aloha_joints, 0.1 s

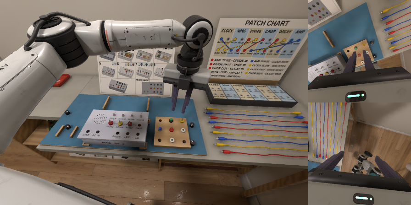R joints 164 79 -128 117 -62 115 -70, 300 -386 254, 0 0 -100, -94 -33 0, 128. L joints 101 14 -92 84 -79 92 -112, 472 26 123, -1 0 -100, -3 -100 0, 26. Torso joints 305. Base. Camera 148 24 457, 68 21 -70, 30 -95 0
[1.767, 0.251, -1.609, 1.459, -1.375, 1.610, -1.960, 0.21, 2.854, 1.381, -2.232, 2.040, -1.091, 2.011, -1.214, 1.00, 0.305, 0.000, 0.000, 0.000]

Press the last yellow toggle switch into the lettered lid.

[1.716, 0.182, -1.636, 1.380, -1.422, 1.559, -1.974, 0.21, 2.854, 1.381, -2.232, 2.039, -1.089, 2.011, -1.213, 1.00, 0.305, 0.000, 0.000, 0.000]
